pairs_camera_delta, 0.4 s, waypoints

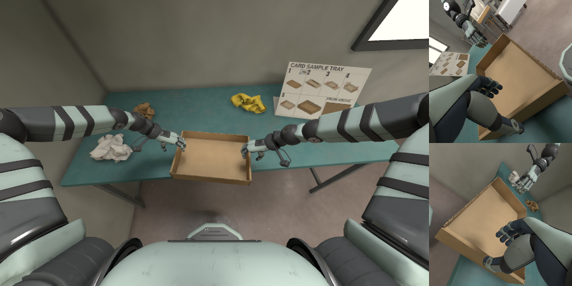R 159 63 629, 0 58 82, -96 -22 16, 41, tips 12 12 104, 18 66 105, 3 66 105, -10 66 102. L -182 28 655, 1 56 83, -100 5 -2, 70, tips 13 2 104, 18 -80 105, 3 -80 105, -10 -81 103. Base. Head 0 55. Camera 1465, 0 -57 -82

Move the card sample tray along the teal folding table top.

R: position x=+0 y=+1 z=-1 rotation rx=+0.0 ry=+0.1 rz=+0.1 grip=+1 thumb thumb_x=+0 thumb_y=+0 thumb_z=+0 index index_x=+0 index_y=+0 index_z=+0 middle middle_x=+0 middle_y=+0 middle_z=+0 ring ring_x=+0 ring_y=+0 ring_z=+0 | L: position x=-1 y=+1 z=-1 rotation rx=-0.1 ry=-0.1 rz=+0.0 thumb thumb_x=+0 thumb_y=+0 thumb_z=+0 index index_x=+0 index_y=+0 index_z=+0 middle middle_x=+0 middle_y=+0 middle_z=+0 ring ring_x=+0 ring_y=+0 ring_z=+0 | base forward=+0 left=+0 turn_left=+0.0
